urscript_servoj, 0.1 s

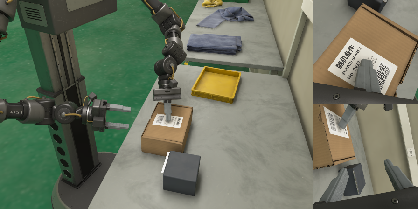R joints 8 46 -86 111 50 -3 -61, 384 -162 174, 84 52 -16, 17 4 99, 70. L joints 38 23 -75 94 -34 -40 60, 470 7 95, 33 -48 -82, -83 -55 -1, 0. Torso joints 936. Base. Camera 841 -770 750, -40 72 -57, 88 48 0
servoj([0.1367, 0.7956, -1.4956, 1.9386, 0.8751, -0.0583, -1.0687]) # right
rq_move(93) # right
servoj([0.6636, 0.3949, -1.3102, 1.6389, -0.5999, -0.6941, 1.0554]) # left
rq_move(255) # left
set_torso([0.936])
set_base([0.000, 0.000, 0.0000])

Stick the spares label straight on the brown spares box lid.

servoj([0.1357, 0.7963, -1.4960, 1.9412, 0.8764, -0.0581, -1.0713]) # right
servoj([0.6606, 0.4011, -1.3045, 1.6899, -0.6322, -0.7308, 1.0921]) # left
set_base([0.000, 0.000, -0.0002])
